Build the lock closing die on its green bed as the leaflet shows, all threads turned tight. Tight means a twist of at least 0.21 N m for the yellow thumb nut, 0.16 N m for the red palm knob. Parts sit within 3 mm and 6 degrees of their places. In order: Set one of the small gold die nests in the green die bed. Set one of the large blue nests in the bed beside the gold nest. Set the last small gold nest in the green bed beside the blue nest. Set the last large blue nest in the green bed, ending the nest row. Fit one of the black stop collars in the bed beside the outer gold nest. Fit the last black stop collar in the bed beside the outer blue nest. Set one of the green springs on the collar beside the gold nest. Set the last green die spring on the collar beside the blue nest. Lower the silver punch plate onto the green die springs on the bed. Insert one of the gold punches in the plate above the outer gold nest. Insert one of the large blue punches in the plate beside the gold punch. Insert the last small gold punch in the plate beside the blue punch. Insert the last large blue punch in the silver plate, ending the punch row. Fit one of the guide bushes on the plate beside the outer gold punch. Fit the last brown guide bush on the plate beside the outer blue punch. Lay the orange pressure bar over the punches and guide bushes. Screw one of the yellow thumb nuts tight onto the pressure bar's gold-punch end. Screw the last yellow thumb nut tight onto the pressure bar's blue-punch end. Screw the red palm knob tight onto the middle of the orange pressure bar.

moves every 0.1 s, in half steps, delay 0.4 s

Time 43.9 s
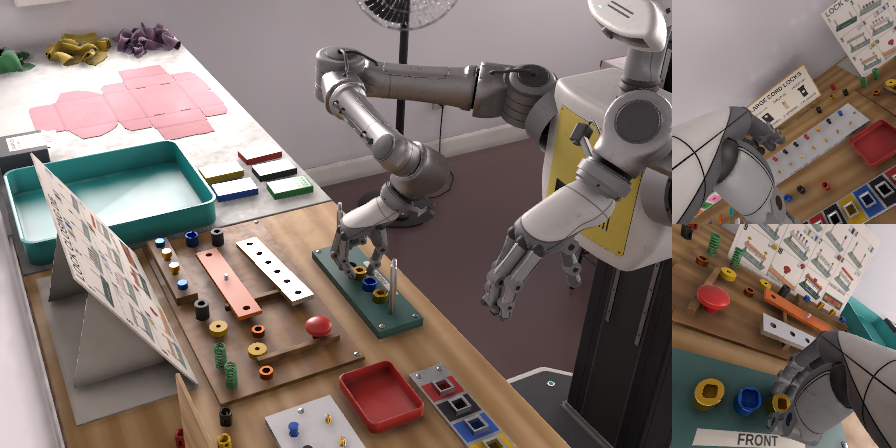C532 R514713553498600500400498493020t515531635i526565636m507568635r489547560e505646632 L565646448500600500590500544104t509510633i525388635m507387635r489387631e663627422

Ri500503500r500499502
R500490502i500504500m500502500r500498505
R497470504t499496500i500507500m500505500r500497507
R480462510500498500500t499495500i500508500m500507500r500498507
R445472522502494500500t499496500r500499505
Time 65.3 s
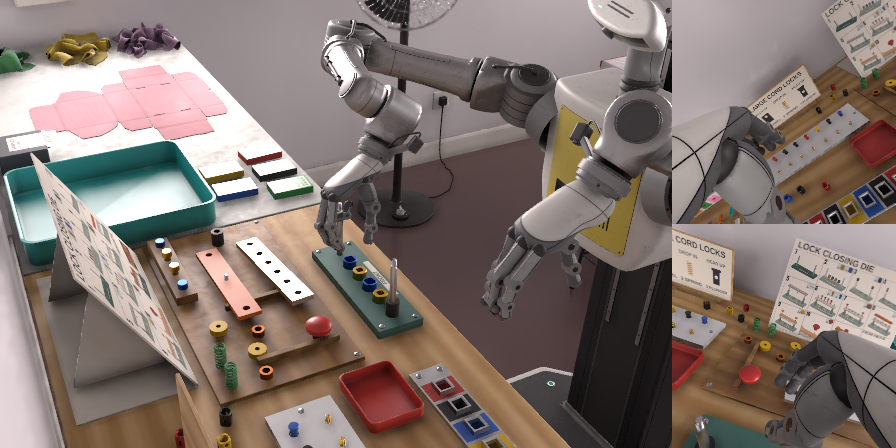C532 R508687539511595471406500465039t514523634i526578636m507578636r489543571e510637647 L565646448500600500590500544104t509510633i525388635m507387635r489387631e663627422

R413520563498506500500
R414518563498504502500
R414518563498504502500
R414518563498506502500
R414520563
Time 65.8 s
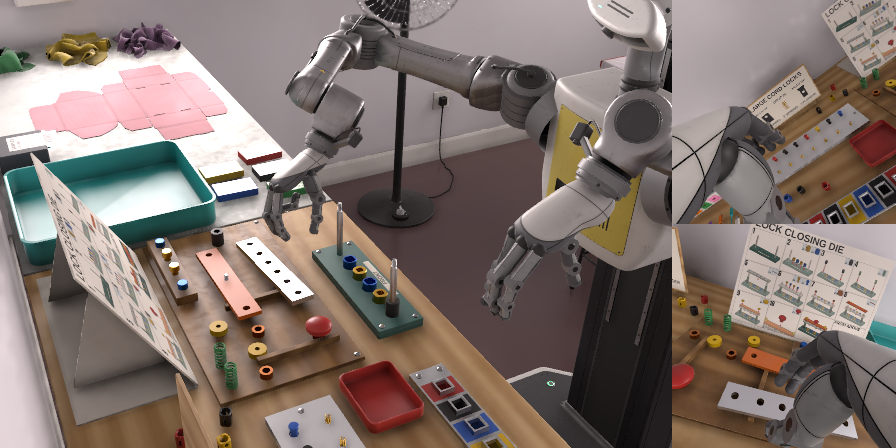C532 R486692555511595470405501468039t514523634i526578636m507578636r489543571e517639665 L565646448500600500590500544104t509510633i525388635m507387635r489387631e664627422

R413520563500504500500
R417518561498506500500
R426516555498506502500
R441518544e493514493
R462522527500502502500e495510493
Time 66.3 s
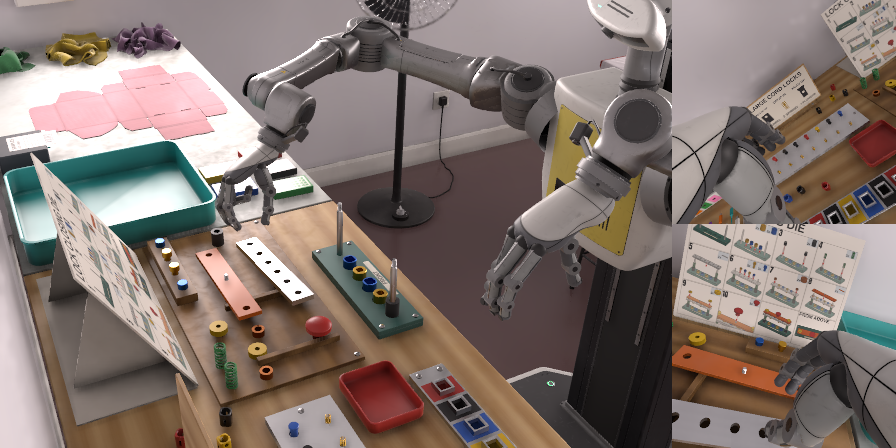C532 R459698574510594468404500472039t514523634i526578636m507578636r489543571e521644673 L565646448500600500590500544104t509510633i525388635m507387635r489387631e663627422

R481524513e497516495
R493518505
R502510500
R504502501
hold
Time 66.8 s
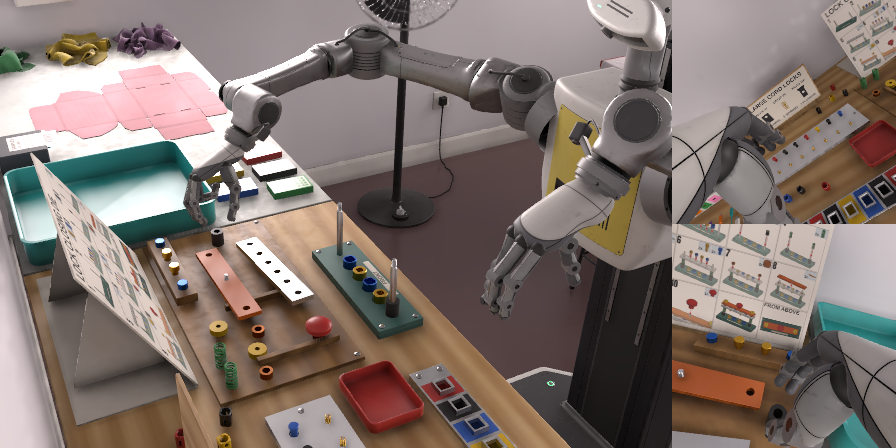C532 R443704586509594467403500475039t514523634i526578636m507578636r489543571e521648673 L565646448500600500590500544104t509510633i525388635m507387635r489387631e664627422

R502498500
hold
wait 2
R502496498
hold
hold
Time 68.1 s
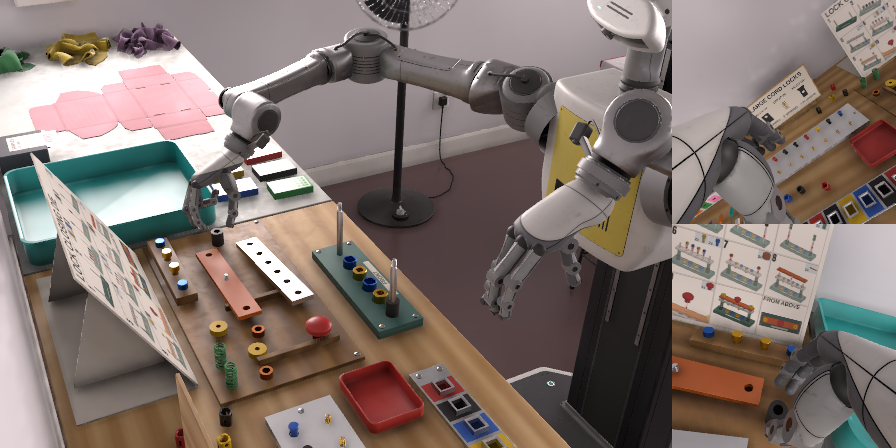C532 R442708585508594467403500475037t514524635i526577636m507578636r489543571e521650673 L565646448500600500590500544104t509510633i525388635m507387635r489387631e663627422

R502500500t501504500i500494500m500494500
Rt500500499i500494500m500498500
R502500500i500494500m500499499
Rt500503499i500498499m500497498
Rt501510498i499498498m499495498r500500499
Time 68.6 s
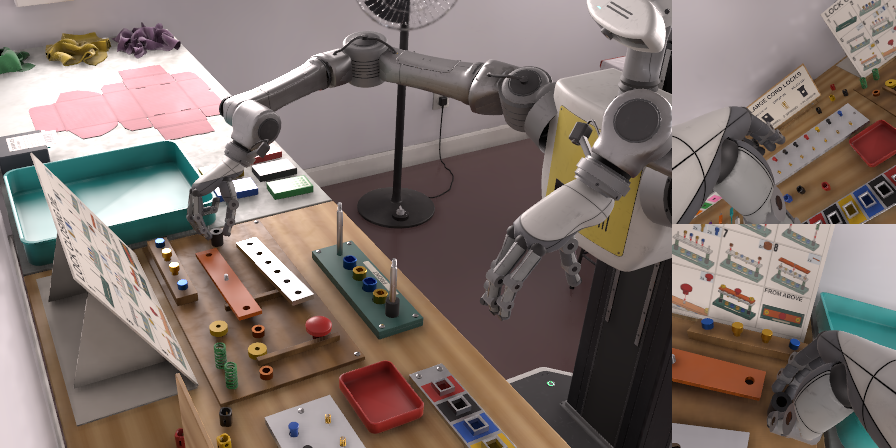C532 R442712586508594467403500475020t515532635i526568636m507569636r489543571e520652673 L565646448500600500590500544104t509510633i525388635m507387635r489387631e663627422

Rt502515497i499497498m499493498r500500497
R504486499t501513497
R506466499t501512497i499495499r500500497
R525450495t501511497r500500497
R559444489500498500500t501511497i499494498m500492497r500500497
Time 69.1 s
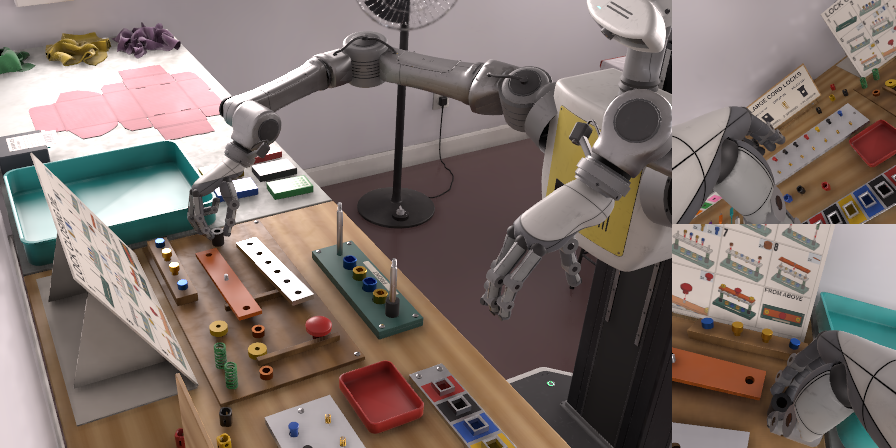C532 R442712586508594467403500475017t516532634i526564635m507567635r489543571e520652673 L565646448500600500590500544104t509510633i525388635m507387635r489387631e663627422

R582444485500494500500t501512497r500500497
R593444481500494500500t501514497i499493498m500491497r500501497
R596448480500494498500t501515496m500491496r500501497
R596450480500492498500t501516495r500501497
R598450480500492498500t501515495
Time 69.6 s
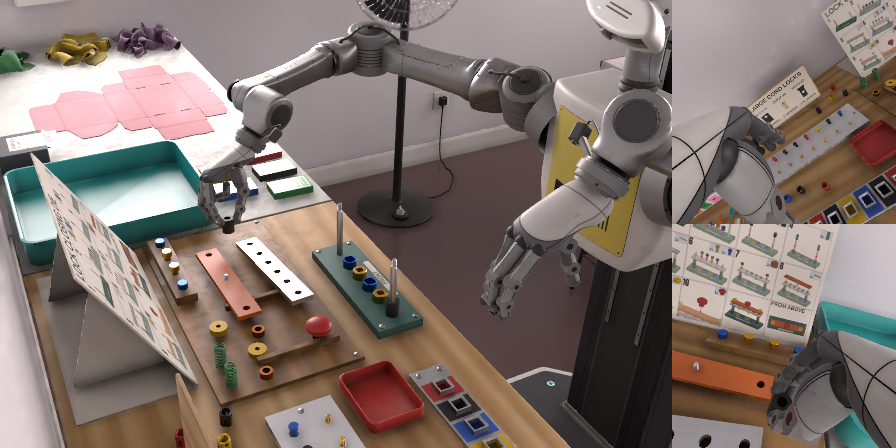C532 R451702584508594467403500474016t516533634i526564635m507567636r489543566e523647676 L565646448500600500590500544104t509510633i525388635m507387635r489387631e663627422

R598448480500492498500t501515496r500501498
R598448480500492498500t501515496m499491496
R598448480500494498500t501515496r500502499
R593452481500494498500t501515496e510470502
R580458485500494498500t501515496
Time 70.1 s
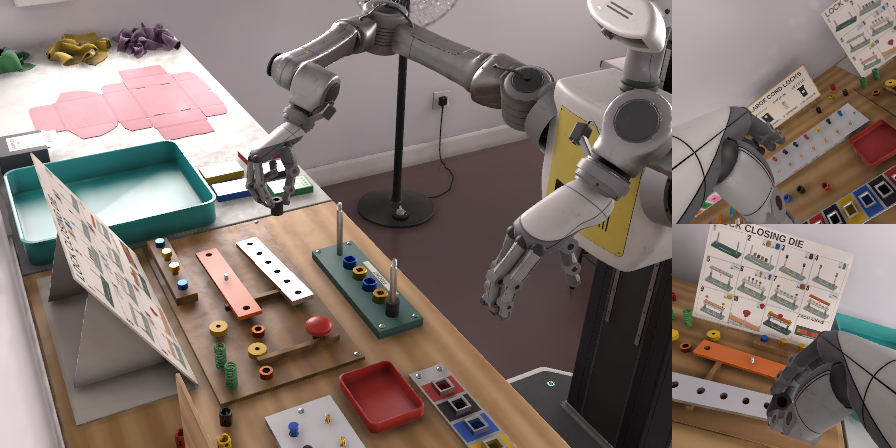C532 R474689579510594468405499469016t516533634i526564635m508567636r489545562e530637682 L565646448500600500590500544104t509510633i525388635m507387635r489387631e663627422

R563472488500494498500t501515496
R542496492t501515496
R523508494t501515496
R511512498t501515496
R504508501t501515496
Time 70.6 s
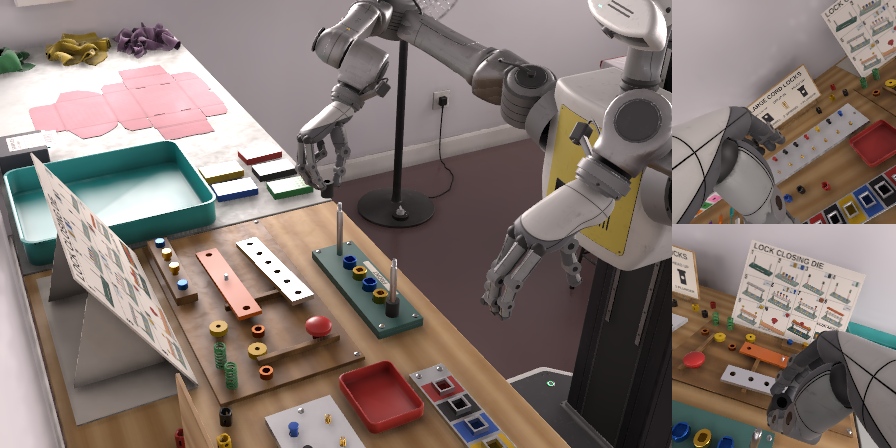C532 R500676573512594468407499464016t516533634i526564635m507566636r489547560e534630685 L565646448500600500590500544104t509510633i525388635m507387635r489387631e663627422

Rt501515496
Rt501515496
R502500500t501515496
Rt501515496
Rt501515496
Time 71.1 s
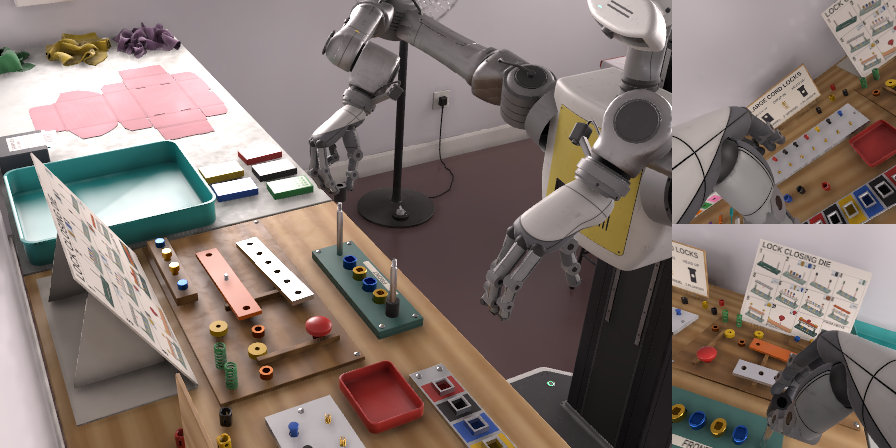C532 R504678572513594469407500463016t516533634i526564635m507566636r489547560e534630684 L565646448500600500590500544104t509510633i525388635m507387635r489387631e663627422

R504500501502500502500t501515496
R504502501504500503500t501515496
R502502498504500503500t501515496
R502504498504500503500t501515496
R502508500t501515496
R502514502t501515496
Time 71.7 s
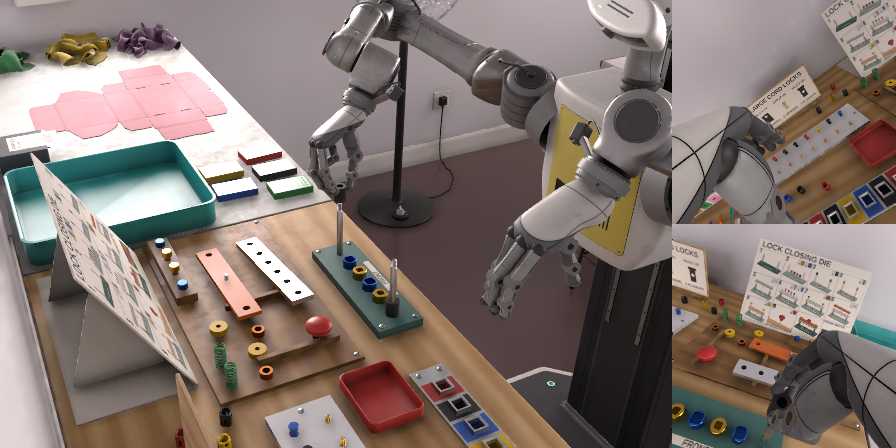C532 R504678572513594469407500463016t516533634i526564635m507566636r489547560e533630684 L565646448500600500590500544104t509510633i525388635m507387635r489387631e663627422

R502522502t501515496
R502530500t501515496
R502536500t501515495
R502546500t501515496
R504560503t501515496
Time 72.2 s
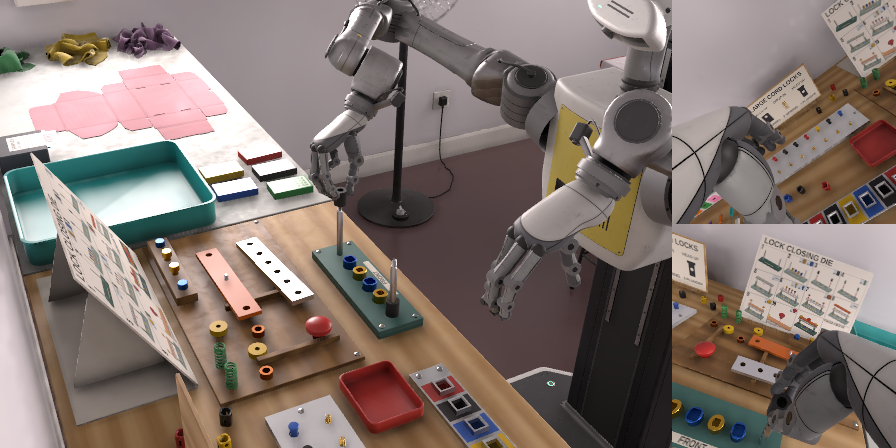C532 R505681572511595471407499463016t516533634i526564635m507566636r489547560e532630683 L565646448500600500590500544104t509510633i525388635m507387635r489387631e663627422

R502568500t500515496
R502568500t500515496
R502560500t500515496
R502548500t500515496
R502532500t500515495
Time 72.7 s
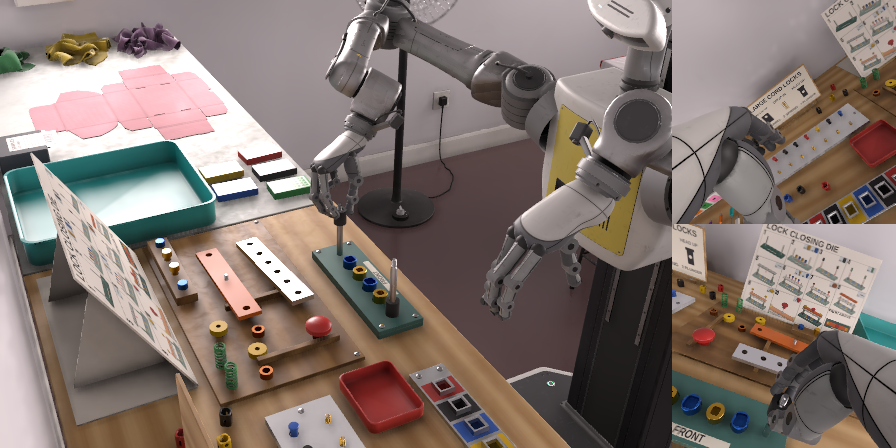C532 R505693572511595471407499463016t516533634i526564635m507566636r489547560e530635683 L565646448500600500590500544104t509510633i525388635m507387635r489387631e663627422

R502518500t500515495
R504510501t500515495
Rt500515496
Rt500515496
R502498500t500515496
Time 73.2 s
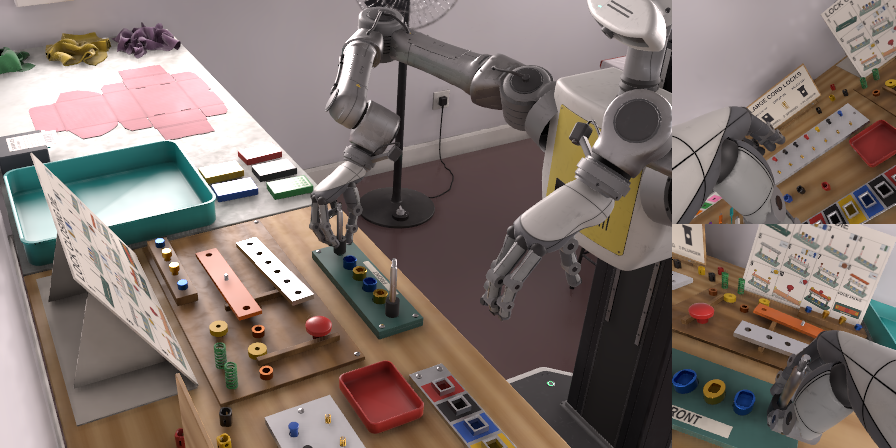C532 R505708572511595471407499463016t516533634i526564635m507566636r489547560e528642681 L565646448500600500590500544104t509510633i525388635m507387635r489387631e663627422

Rt500515496
Rt500508498i499497499m500495498
R502496500t500500499i500499500m500499500
Rt500499500i500501500m500501500
hold
Rt500499500i500501500m500501500
Ri500502500m500501500
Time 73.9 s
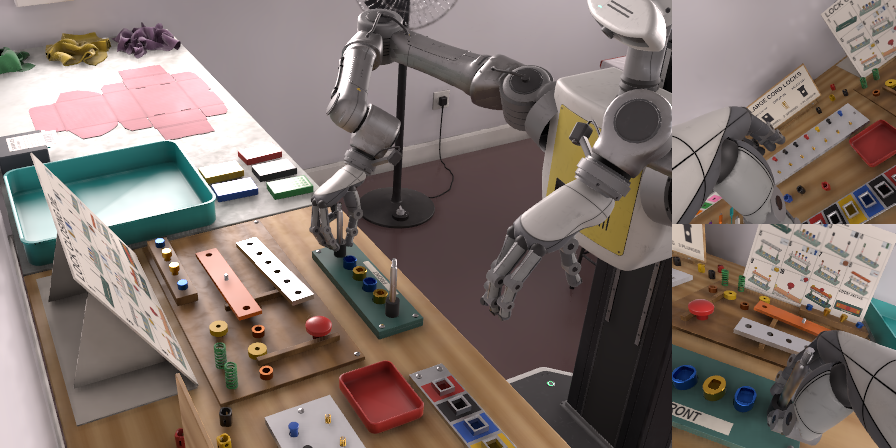C532 R505710572511595471407499463016t516533634i526564635m507566636r489547560e528642681 L565646448500600500590500544104t509510633i525388635m507387635r489387631e663627422

Rt499496500i500504500m500504500
Rt500497500
Rt500499500i500504500r500499502
R502488500i500504500r500498505
R502468500t500497500i500507500m500504500r500499506e502480498
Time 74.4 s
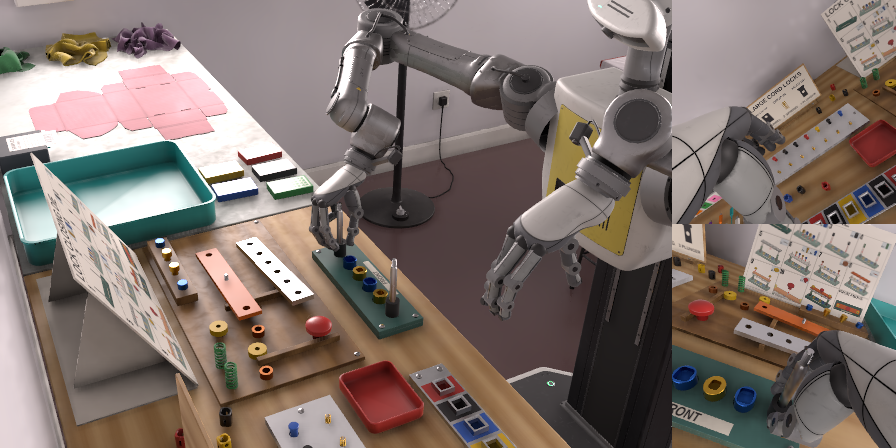C532 R505709572511595471407499463020t515531634i526565636m507568636r489547560e528642681 L565646448500600500590500544104t509510633i525388635m507387635r489387631e663627422

R502442500t500497500m500504499r500499506
R502418500r500499505
R499402494r500498504
R497394483502500500500r500499503
R489412463504500501500
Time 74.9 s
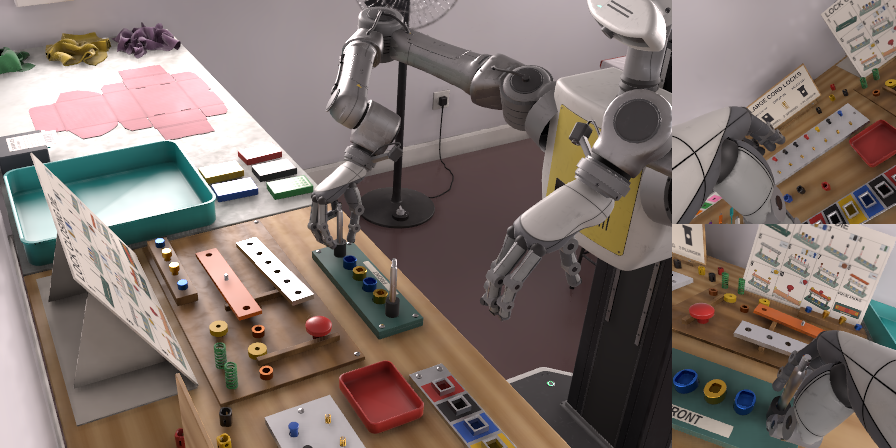C532 R505706572511595471407499463028t515528634i526572636m507573636r489545565e528640681 L565646448500600500590500544104t509510633i525388635m507387635r489387631e663627422

R480448435506498503500
R468482412507498503500
R461508405509498504500e433510391
R455522406509498506500
R450524411509498506500
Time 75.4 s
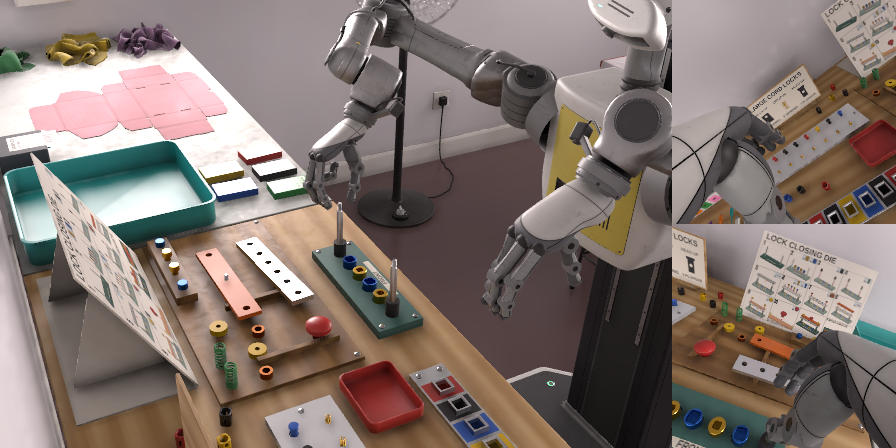C532 R503682568510596473407499463034t514525634i526576636m507576635r489543571e527632678 L565646448500600500590500544104t509510633i525388635m507387635r489387631e663627422

R448526412507498505500
R443528414507498505500
R441528415509498506500
R439528415509498508500
R439528415507498507500
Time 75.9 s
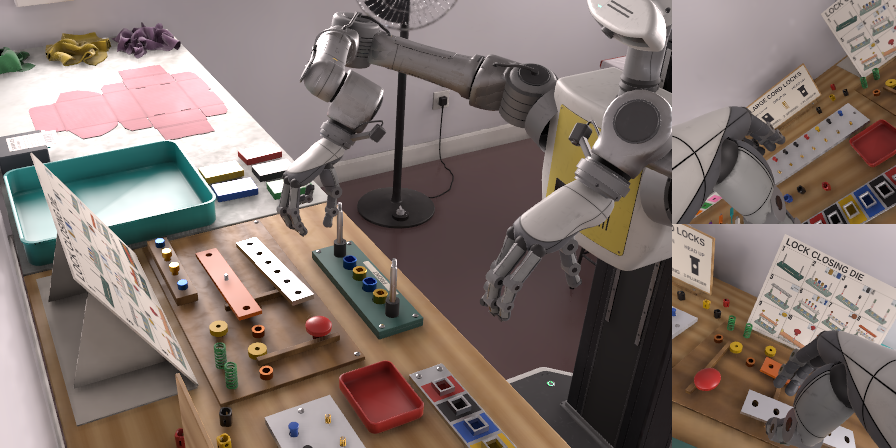C532 R492683543508598482408500461034t514525634i526576636m507576635r489544571e511635650 L565646448500600500590500544104t509510633i525388635m507387635r489387631e663627422

R441526415507498507500
R441528415507498507500
R439528415507498507500
R442526422507498507500
R448524431507498505500
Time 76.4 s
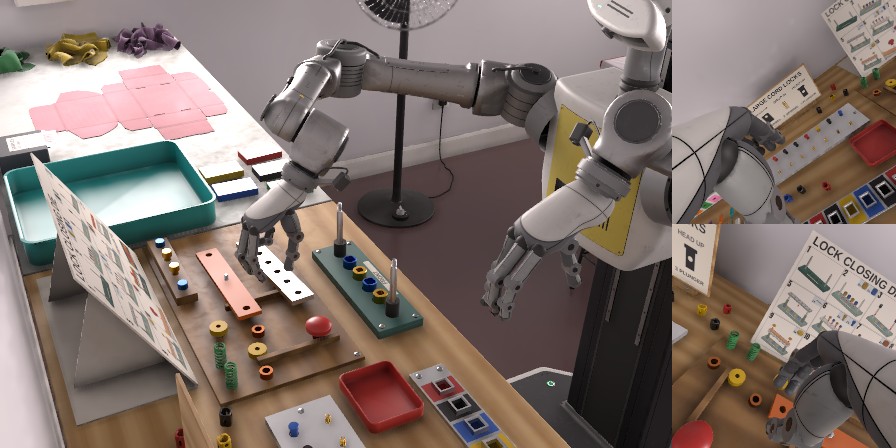C532 R475691519505599491409501458034t514525634i526576636m507576635r489544571e505640622 L565646448500600500590500544104t509510633i525388635m507387635r489387631e663626422

R461524448503500505500
R475526471501500506500
R488526489
R496520499
R497510504
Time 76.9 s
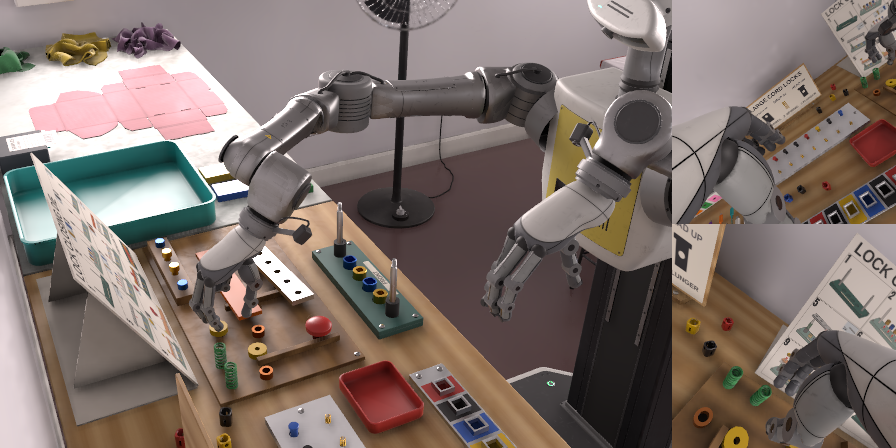C532 R459698497502600500410502456034t514525634i526576636m507576635r489544571e508645592 L565646448500600500590500544104t509510633i525388635m507387635r489387631e664626422

R500504502
hold
hold
R501498504
hold
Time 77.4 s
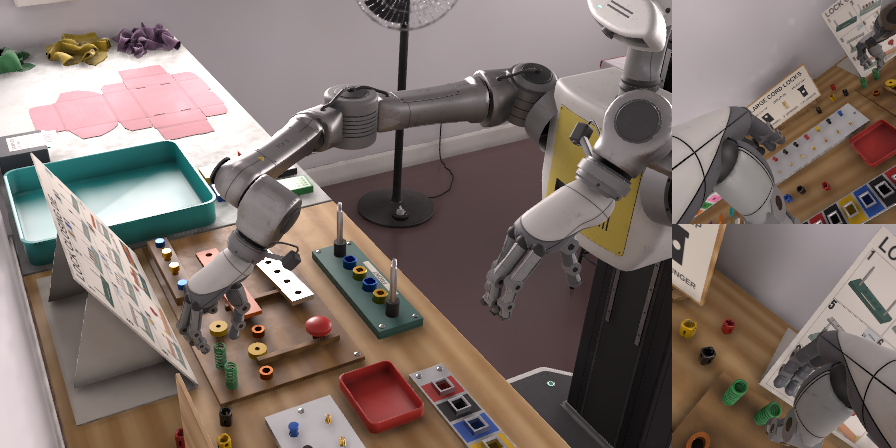C532 R456704492500600500410500456034t514525634i526576636m507576635r489544571e510648585 L565646448500600500590500544104t509510633i525388635m507387635r489387631e664626422

hold
R501498506
hold
R501498506
hold
